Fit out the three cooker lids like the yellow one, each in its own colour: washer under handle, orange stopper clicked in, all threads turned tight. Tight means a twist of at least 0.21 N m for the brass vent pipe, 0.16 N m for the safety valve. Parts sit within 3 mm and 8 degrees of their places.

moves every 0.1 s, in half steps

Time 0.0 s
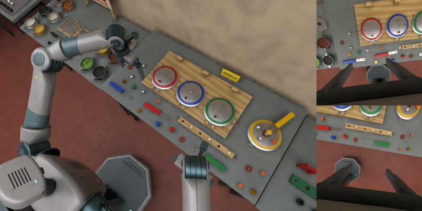C567 R505707254500600500579500439128e493637169 L438702380500600500579500438128e354649369

R497498500 L496498499
B503498499
B512492496
B523483492
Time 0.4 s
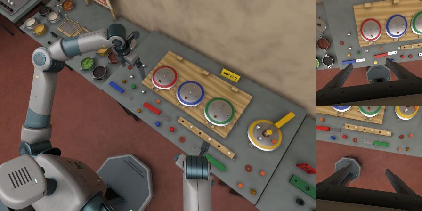C567 R508707254500600500578500438128e495637170 L441701381500600500578500438128e357649369

B534475489
B543469486
R505502497 L507500498 B549465484
B551463483
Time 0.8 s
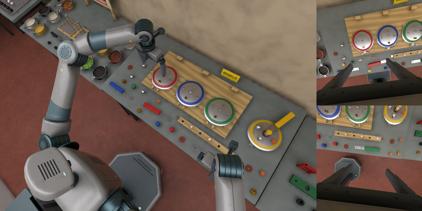C567 R532708254500600500576500435128e513637170 L471703384500600500576500435128e383649375

B550464484
B547466485
B540471486
B531477489
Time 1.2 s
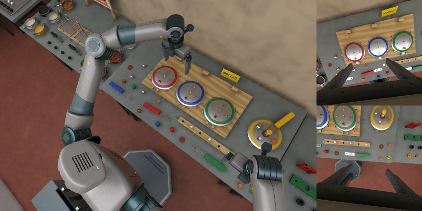C567 R553708253499600500573500432128e533637169 L497702385499600500573500432128e412649380

B521485493
B510493497
hold
hold
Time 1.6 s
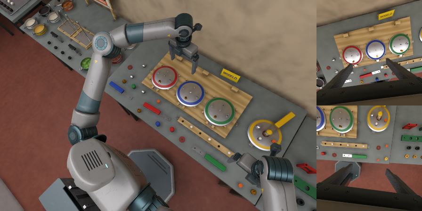C567 R559707252500600500572500431128e539637169 L505702385500600500572500431128e420649382

hold
hold
hold
hold
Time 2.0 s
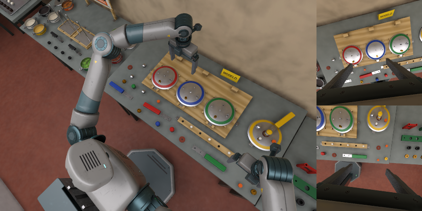C567 R560708252500600500572500431128e539637169 L505702385500600500572500431128e421649381

hold
hold
hold
hold
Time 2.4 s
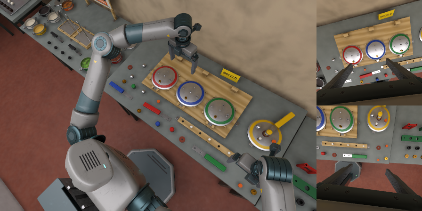C567 R559707252500600500572500431128e539637169 L505702385500600500572500431128e421649381

hold
hold
hold
R504534474 L480520508500500500460
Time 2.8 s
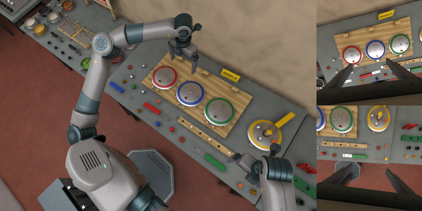C567 R559708252500600500572500431128e539637169 L505702385500600500572500431128e421649381

R515574449 L462542519500498500460
R523606428 L433564535500496500460
R526616420 L409568548500494500464
R524618419 L381570562500492500500e385538558
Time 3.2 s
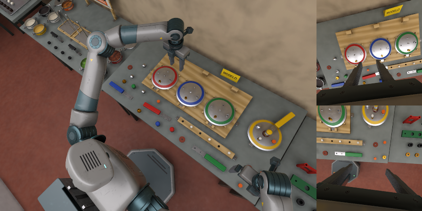C567 R564724241499600500572501431128e542650160 L495712390500600500574501432053e412653387

R523616420 L364570572498492499500e372540555
R521604429 L368562570498492499500e376538546
R519592435 L381554562500494500500e388538535
R519582447498500499460e499596460 L394548555500494500500e404536527
